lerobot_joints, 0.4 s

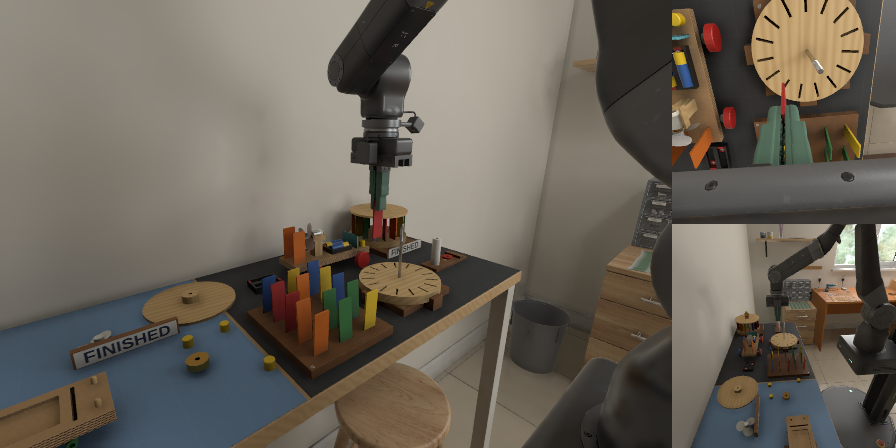R joints 6 33 88 0 60 83, 527 -113 979, 0 0 -100, -100 -1 0, 2. Torso joints 458. Base. Camera 93 339 1117, 75 -60 -28, -63 -78 0
{"j1.pos": 5.9, "j2.pos": 32.7, "j3.pos": 87.5, "j4.pos": 0.2, "j5.pos": 59.9, "j6.pos": 83.2, "grip.pos": 2, "t1.pos": 457.9, "forward.pos": 0.0, "left.pos": 0.0, "turn_left.pos": 0.0}

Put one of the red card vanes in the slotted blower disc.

{"j1.pos": 17.0, "j2.pos": 34.3, "j3.pos": 89.2, "j4.pos": -0.3, "j5.pos": 56.4, "j6.pos": 72.4, "grip.pos": 0, "t1.pos": 457.9, "forward.pos": -0.1, "left.pos": -0.1, "turn_left.pos": 0.0}
